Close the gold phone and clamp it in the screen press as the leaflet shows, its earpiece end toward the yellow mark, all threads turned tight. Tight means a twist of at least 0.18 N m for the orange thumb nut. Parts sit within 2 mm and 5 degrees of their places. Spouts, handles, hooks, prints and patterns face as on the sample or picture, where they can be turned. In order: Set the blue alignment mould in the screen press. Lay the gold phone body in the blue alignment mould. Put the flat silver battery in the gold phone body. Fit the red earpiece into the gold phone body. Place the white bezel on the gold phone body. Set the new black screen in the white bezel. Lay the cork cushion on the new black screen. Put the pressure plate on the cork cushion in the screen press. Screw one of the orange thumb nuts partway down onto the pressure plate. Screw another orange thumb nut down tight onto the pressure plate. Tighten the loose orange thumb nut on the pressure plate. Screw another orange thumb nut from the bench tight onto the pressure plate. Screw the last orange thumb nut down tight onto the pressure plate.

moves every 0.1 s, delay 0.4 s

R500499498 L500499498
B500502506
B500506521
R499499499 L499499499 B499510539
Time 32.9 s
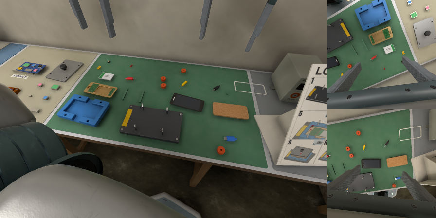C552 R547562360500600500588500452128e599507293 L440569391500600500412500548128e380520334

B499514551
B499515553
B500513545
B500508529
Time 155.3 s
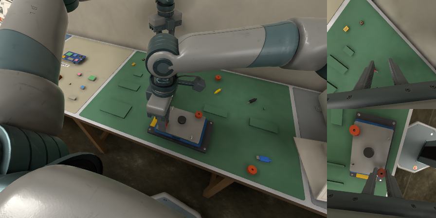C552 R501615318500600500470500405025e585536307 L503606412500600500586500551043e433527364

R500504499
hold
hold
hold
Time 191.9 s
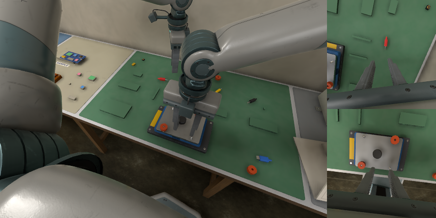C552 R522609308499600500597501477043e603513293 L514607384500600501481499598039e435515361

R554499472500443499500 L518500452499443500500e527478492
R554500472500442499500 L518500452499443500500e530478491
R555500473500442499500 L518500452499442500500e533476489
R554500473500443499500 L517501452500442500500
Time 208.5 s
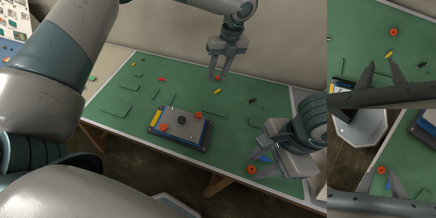C552 R571621285500600500498500600043e648533258 L558609379500600499595501532043e476521362

L514515527501468500500
L508524516501481500500
L504527507
L500525502
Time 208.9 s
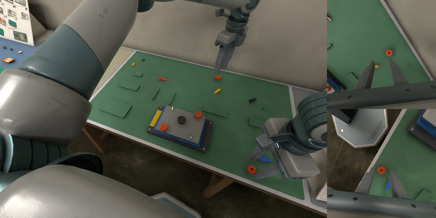C552 R571621285500600500498500600043e648533258 L565610393500600499563501577043e488526359

L499519500
L499511499501500499500
hold
hold
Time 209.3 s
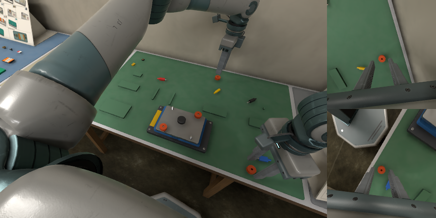C552 R571621285500600500498500600043e648533258 L567618395500600499554501584043e492532359

hold
hold
hold
Le501511502
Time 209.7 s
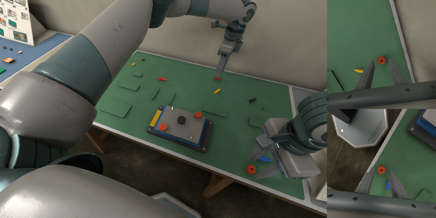C552 R571621285500600500498500600043e648533258 L567621395500600500554500584043e492534359

Le499518504
Le497523505
Le497525505
Le497525504
hold
Le501514501
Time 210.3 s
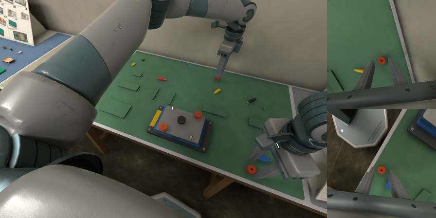C552 R571621285500600500498500600043e648534258 L567621395500600500554500584043e491537360

hold
hold
hold
hold
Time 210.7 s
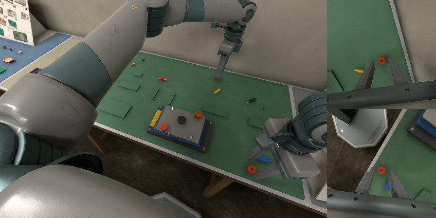C552 R571621285500600500498500600043e648533258 L567621395500600500554500584043e489542362

L499502500
L499505500
L499509500
L499513500
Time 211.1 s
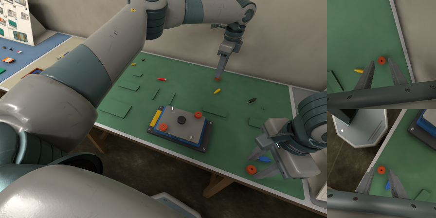C552 R571621285500600500498500600043e648533258 L567621395500600500554500584043e489543362

L499514499
L499514499
L499512499
L499509499
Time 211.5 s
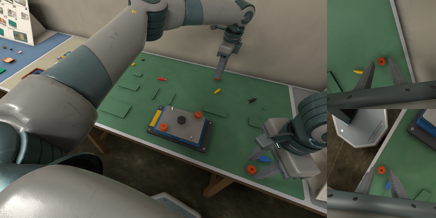C552 R571621285500600500498500600043e648533258 L567624396500600500554500584043e489545362

hold
hold
hold
L499499499500500500476
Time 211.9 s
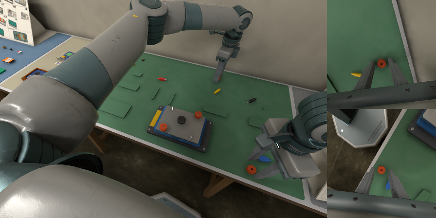C552 R571621285500600500498500600043e648533258 L567628396500600500554500584043e489548362

hold
hold
hold
hold
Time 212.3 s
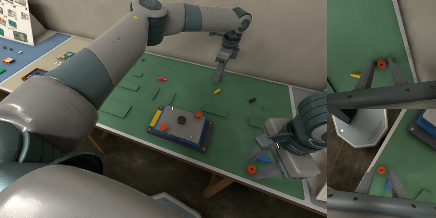C552 R571621285500600500498500600043e648533258 L567628396500600500554500584024e489548362

hold
L499496500
L499492500
L499481499
L499471499
L499460499
L498456498500498500500
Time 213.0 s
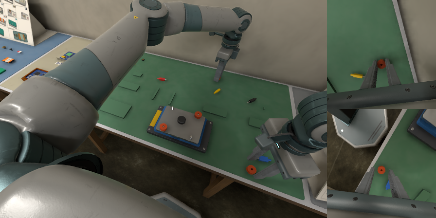C552 R571621285500600500498500600043e648533258 L567627396500600500554500584024e489548362

L494458494500492500500e495475499
L488465489500483500500
L479476481500470500500
L471486473500459500500
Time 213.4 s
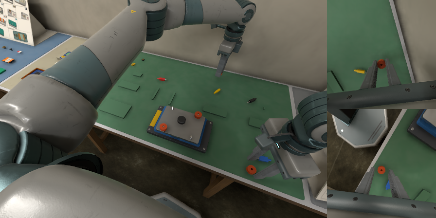C552 R571621285500600500498500600043e648533258 L567615395500600500553500585024e489542362

L465493468499451500500e460485509
L463497466499447500500e460487508
L462498465499445500500e460487506
L462499464499444500500e462486504
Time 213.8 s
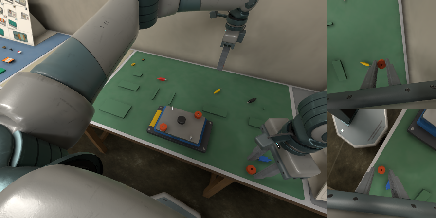C552 R571621285500600500498500600043e648534258 L562608391500600501529499596024e481535363

L462500463499443500500e463485502
L461500463498443500500e465486501
L461500463498443500500e466487500
L462499464499444500500e467487499
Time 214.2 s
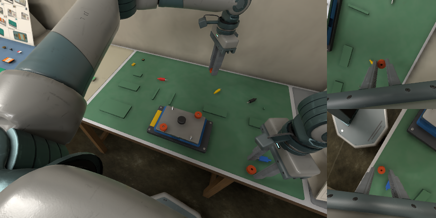C552 R571621285500600500498500600043e648534258 L551608380500600501470499595024e467530365

L462499464499444500500e468488498
L462499464499444500500e469486496
L462500464499443500500e470486495
L462500464499443500500e472485494
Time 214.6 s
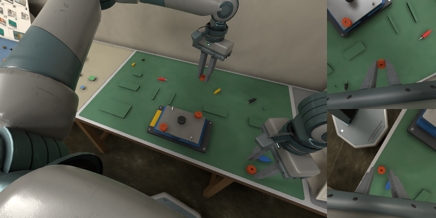C552 R571621285500600500498500600043e648534258 L537608367500600501415500553024e455524365

L463499464499443500500
L462499464499444500500
L463500465499445500500
L465502467499447500500
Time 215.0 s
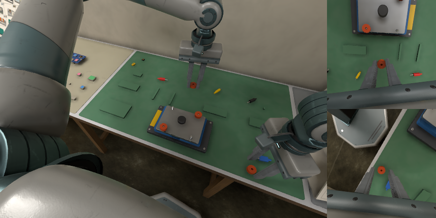C552 R571621286500600500498500600043e648533258 L527608357500600501400500501024e445519364

L471507472499456500500
L478511479499466500500e488500498
L486513487500480500500e496502500
L493512493500489501500
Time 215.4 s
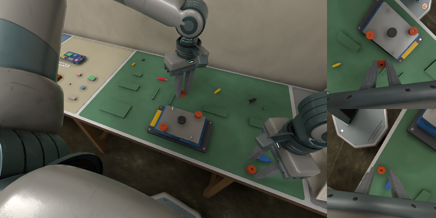C552 R571621286500600500498500600043e648534258 L514608345500600500422501438024e436515362

L498508497
L499504498500499500500
hold
hold
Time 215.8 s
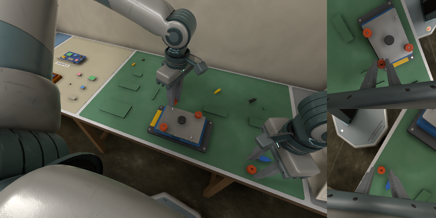C552 R571621286500600500498500600043e648534258 L510613341500600500438500421024e433516361

hold
hold
hold
hold
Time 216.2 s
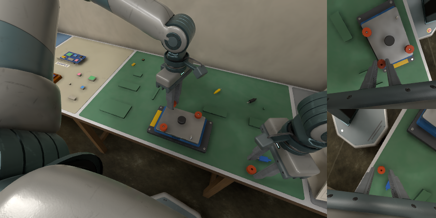C552 R571621286500600500498500600043e648534258 L510613341500600500439500421024e433516361

L501499499
hold
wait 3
L500500499
R500500499 L499502499
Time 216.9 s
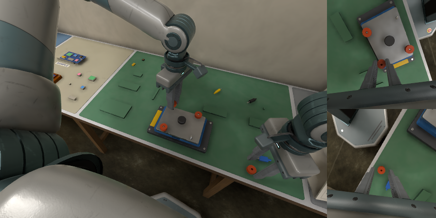C552 R571621286500600500498500600043e648534258 L510613341500600500438500421024e433516361

R500502499 L499504499
R500505499 L499505499
R500510499 L500506499
R500513499501500500500 L500506499
R500515499 L500506499
R500515499 L500506499
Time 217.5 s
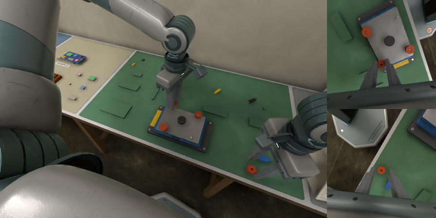C552 R571622286500600500498500600043e648534258 L510615341500600500438500421024e433517362

R499512499 L500505499
R499509500 L500504499
hold
hold
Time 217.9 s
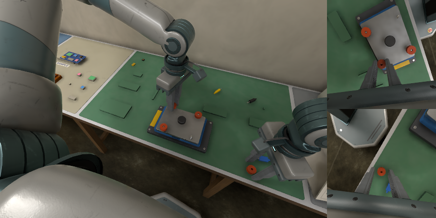C552 R571626285500600500498500600043e649538259 L510617341500600500438500421024e434518362

hold
R500500499500500500476
hold
hold
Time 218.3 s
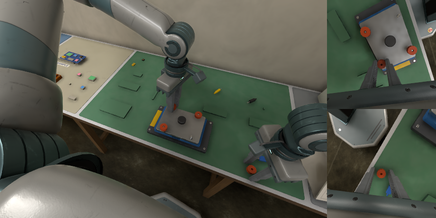C552 R571629286500600500498500600043e649540259 L510618341500600500438500421024e434519363

R500499499
hold
hold
hold
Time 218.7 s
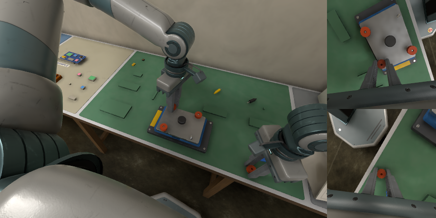C552 R571629286500600500498500600024e649540259 L510618341500600500438500421024e434519363

L500500499500523500500
L500500499500546500500e500504501
L500500499500564500500
L500500499500571500500
L500500499500573500500e499507502
L500500499500574500500
L500500499500574500500
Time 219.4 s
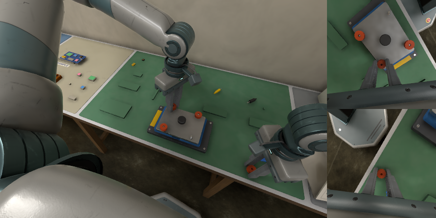C552 R571629286500600500498500600024e649540259 L510618341500600500409500458024e434519363

L500500499500575500500e499507502
L500500499500575500500
L500500499500575500500
L500500499500574500500e501504501
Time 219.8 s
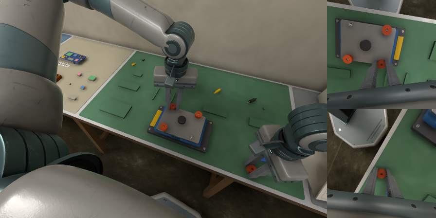C552 R571629286500600500498500600024e649540259 L510618341500600500407500537024e433522363

L501500499501574500500
L501500499501574500500
L501500499501575500500
L501500499500575500500e500506502
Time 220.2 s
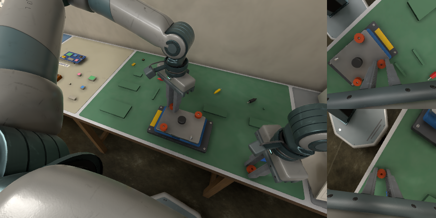C552 R571629286500600500498500600024e649540259 L510618341500600500465500594024e433524364

L501500498500575500500
L501500498501574500500
L501500498500574500500e499506502
L500500498500574500500
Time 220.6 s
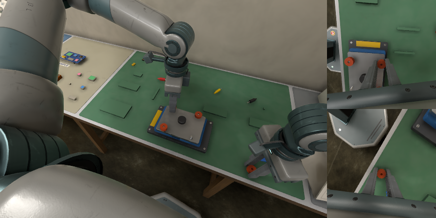C552 R571629286500600500498500600024e649540259 L510618341500600500545500589024e433525364

L500500498500575500500e500505501
L500500498500575500500
L500500498500575500500
L500500498500575500500e500505501
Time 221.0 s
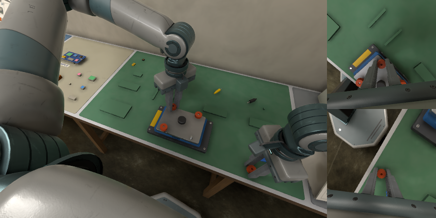C552 R571629286500600500498500600024e649540259 L510618341500600500596500528024e432527364

L500500498500575500500
L500500498500574500500
L500500498500574500500e500504501
L500500498500574500500
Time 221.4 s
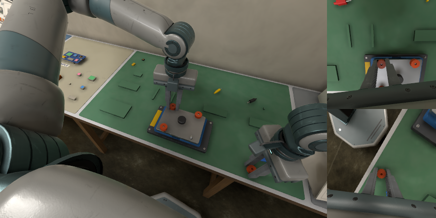C552 R571629286500600500498500600024e649540259 L510618341500600500590500457024e432528365

L500500498500571500500
L500500498500552500500
hold
L500500499500512500500
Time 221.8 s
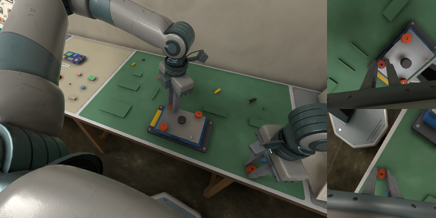C552 R571628286500600500498500600024e649540259 L510618341500600500530500405024e432529365

hold
hold
hold
hold
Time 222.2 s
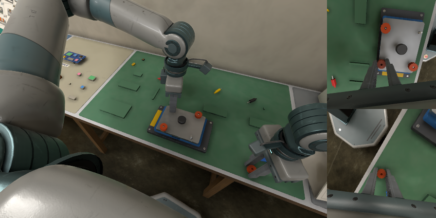C552 R571628286500600500498500600024e649540259 L510618341500600500485500401024e431530365

L500500499500500500510
L500500499500500500509
hold
hold
L499499499500487500500e501497500
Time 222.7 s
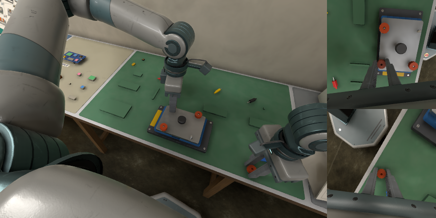C552 R571629286500600500498500600024e649540259 L510618341500600500485500401032e431531365

L499499499500466500500
L500499499500445500500
L500499499500433500500e503495499
L500499499500427500500
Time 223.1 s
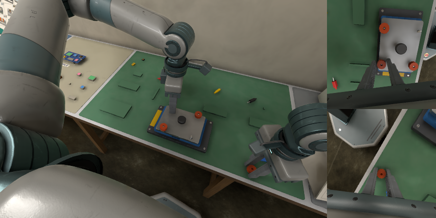C552 R571629286500600500498500600024e649540259 L510618341500600500491500400033e431531365

L500499499501426500500
L500499499501425500500e502497500
L500499499500426500500
L500499499500425500500e500495500
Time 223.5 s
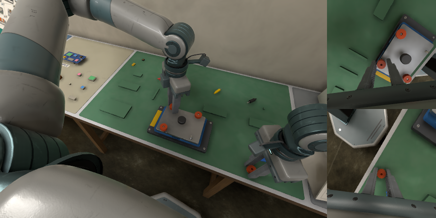C552 R571629286500600500498500600024e649540259 L510618341500600500559500419033e432529365

L499499499500425500500
L499499499500425500500
L500499499500426500500e503494499
L500499499500426500500
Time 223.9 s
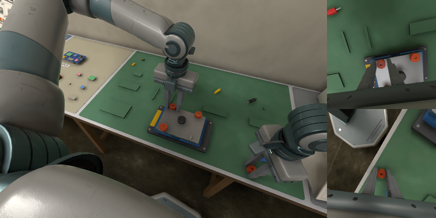C552 R571629286500600500498500600024e649540259 L510618341500600500599500489033e432528365

L500499499500426500500
L500499499500425500500e503495499
L499499499500425500500
L500499499500425500500
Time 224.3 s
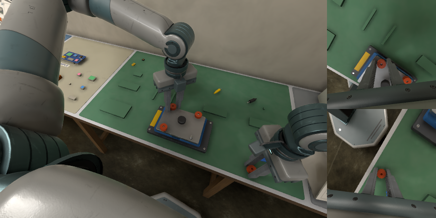C552 R571629286500600500498500600024e649540259 L510618341500600500576500565033e432526364

L500499499500425500500e503495499
L500499499500425500500
L500499499500425500500
L499499499500426500500e502495499
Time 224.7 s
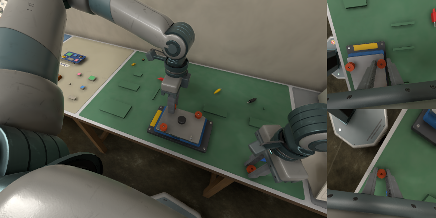C552 R571629286500600500498500600024e649540259 L510618341500600500513500599033e433525364

L499500499500426500500
L499499499500426500500
L500499499500425500500e503494499
L500499499500425499500
